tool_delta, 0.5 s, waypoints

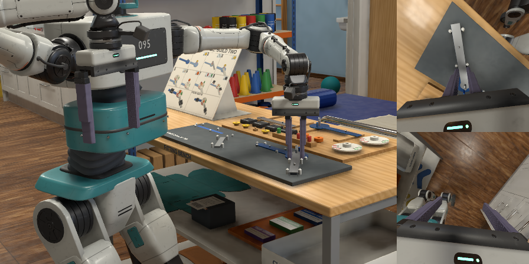R -187 283 1194, 0 100 0, -54 0 -84, 128. L 257 488 1651, 0 100 0, -98 0 20, 23. Base. Camera 522, -1 24 97, 100 4 0

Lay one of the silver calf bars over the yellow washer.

R499501500 L500500502500500498515 B500500500
